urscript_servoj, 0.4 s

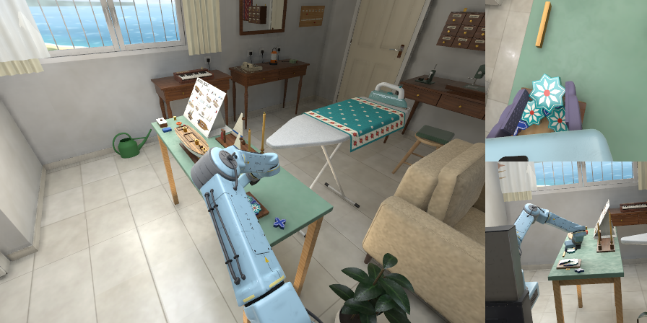R joints 1 66 -54 87 -50 -84 -92, 683 -247 80, 62 27 -73, 40 -92 0, 58. Torso joints 518. Base. Camera 16 139 723, 70 -42 -58, -51 -86 0
servoj([0.0152, 1.1596, -0.9431, 1.5174, -0.8714, -1.4641, -1.5972])
rq_move(50)
set_torso([0.518])
set_base([0.000, 0.000, 0.0000])

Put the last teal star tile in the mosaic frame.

servoj([0.0256, 1.0927, -0.9226, 1.7227, -0.9232, -1.7050, -1.8669])
rq_move(63)
